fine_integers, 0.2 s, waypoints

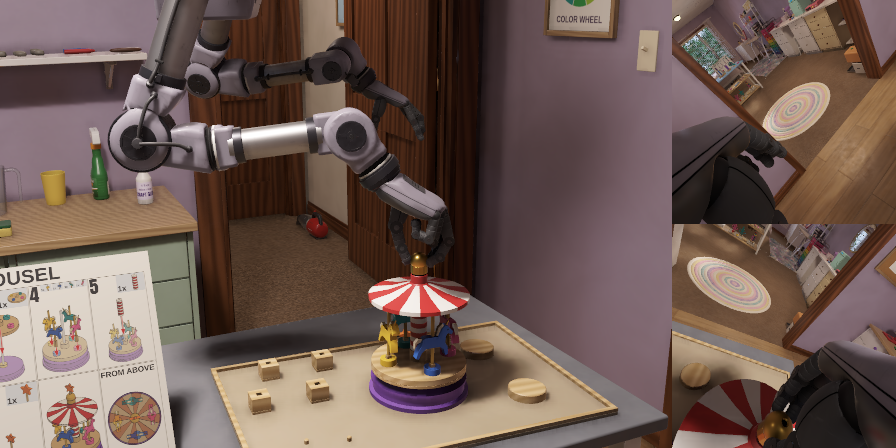R 318 -283 233, 0 1 -100, 99 -10 0, 21, tips 14 27 124, 22 64 125, 5 63 125, -12 41 57, -27 38 53. L 359 352 311, 7 0 -100, -100 -2 -7, 96, tips 15 12 123, 26 -105 124, 5 -106 125, -16 -106 122, -40 -102 103. Base. Camera 140 -1402 612, 4 96 -28, 100 -5 -2
31812,-28342,23343,-23297,-21040,-111,2114,1437,2708,12382,2198,6388,12483,500,6256,12534,-1158,4111,5729,-2727,3814,5331,35918,35162,31089,-22033,21660,-854,9600,1501,1196,12309,2592,-10541,12444,500,-10618,12530,-1612,-10633,12168,-3972,-10202,10319,0,0,0

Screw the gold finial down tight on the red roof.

31768,-28244,23239,-24319,-19875,3,665,1670,4520,11855,2103,5502,12206,500,5223,12095,-1148,4148,5645,-2722,3894,5185,35903,35112,31066,-22041,21672,-862,9600,1500,1194,12310,2592,-10540,12445,500,-10616,12531,-1612,-10633,12168,-3972,-10201,10319,3,2,3
